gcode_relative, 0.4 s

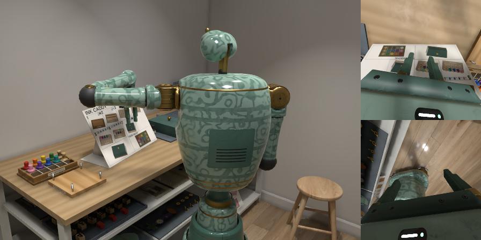R 351 -215 691, 0 0 -100, 0 -100 0, 110. L 303 397 1031, -9 -7 -99, -68 73 1, 36. Base. Camera -1278 326 1573, 94 -10 -32, -10 -99 2

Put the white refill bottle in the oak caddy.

T2 G91 G1 X80.3 Y-49.0 Z-16.8 A-1.3 B1.3 C-11.9 S36.0
